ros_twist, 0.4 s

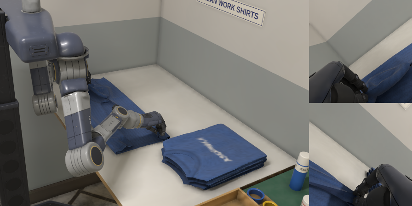R 460 -201 846, 49 0 -87, 87 1 49, 0, tips 16 40 125, 22 52 126, 9 52 126, -13 47 122, -28 49 109. L 358 311 867, 49 1 -87, -87 0 -49, 0, tips 16 -40 125, 23 -53 126, 4 -50 127, -13 -47 121, -28 -48 109. Base. Camera -302 -1289 1692, 49 73 -47, 85 -53 7

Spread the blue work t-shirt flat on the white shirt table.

right_twist: {linear: {x: -0.002, y: 0.001, z: -0.006}, angular: {x: 0.00, y: -0.02, z: 0.00}}
right_gripper: {position: 0.000}
right_thumb: {thumb_x: 0.000, thumb_y: 0.000, thumb_z: 0.000}
right_index: {index_x: 0.000, index_y: 0.000, index_z: 0.000}
right_middle: {middle_x: 0.000, middle_y: 0.000, middle_z: 0.000}
right_ring: {ring_x: 0.000, ring_y: 0.000, ring_z: 0.000}
right_little: {little_x: 0.000, little_y: 0.000, little_z: 0.000}
left_twist: {linear: {x: -0.005, y: 0.001, z: -0.015}, angular: {x: -0.01, y: -0.02, z: 0.01}}
left_gripper: {position: 0.000}
left_thumb: {thumb_x: 0.000, thumb_y: 0.000, thumb_z: 0.000}
left_index: {index_x: 0.000, index_y: 0.000, index_z: 0.000}
left_middle: {middle_x: 0.000, middle_y: 0.000, middle_z: 0.000}
left_ring: {ring_x: 0.000, ring_y: 0.000, ring_z: 0.000}
left_little: {little_x: 0.000, little_y: 0.000, little_z: 0.000}
cmd_vel: {linear: {x: 0.000, y: 0.000}, angular: {z: 0.000}}
